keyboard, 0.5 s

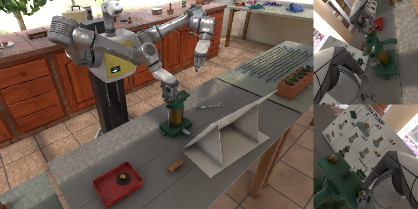R 45 544 848, -1 100 0, 86 1 -51, 4, tips 16 35 134, 17 66 136, 7 47 80, -11 44 71. L 209 499 1066, 0 100 0, 34 0 94, 12, tips 15 -31 134, 16 -70 135, 7 -47 80, -11 -43 71. Base. Camera 765, -2 57 82, 100 3 0

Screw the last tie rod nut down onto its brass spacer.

R> a1 s1 e8 x4 thumb 2 10 -4 index 2 -12 -4 middle 0 0 -4 ring 0 0 -3
